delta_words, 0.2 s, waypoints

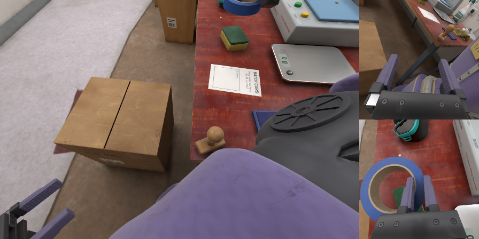R 235 182 507, 9 56 82, 100 -1 -10, 15. L -195 260 -7, 65 14 75, 73 -40 -55, 68. Camera 1062, 0 88 48, 100 0 0

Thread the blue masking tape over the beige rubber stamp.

R left 13 down 2 near 31 tipnear 1 ccw 4 tipleft 1 close 15 L right 1 tipaway 0
